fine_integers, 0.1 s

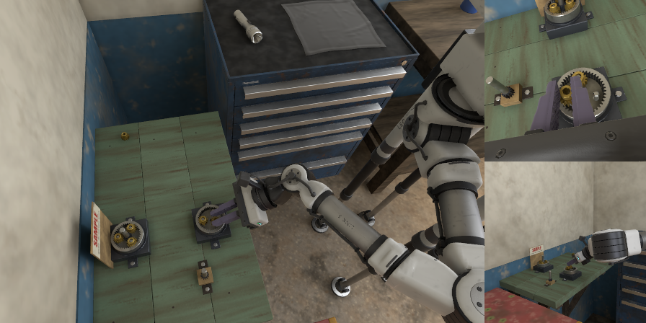R 735 49 87, 82 4 -57, 4 -100 0, 15. Camera 765 321 786, -15 -51 -85, -98 18 6
73527,4918,8719,-27640,-600,-14453,1471

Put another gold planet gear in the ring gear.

73532,4926,8666,-27701,-566,-14458,0
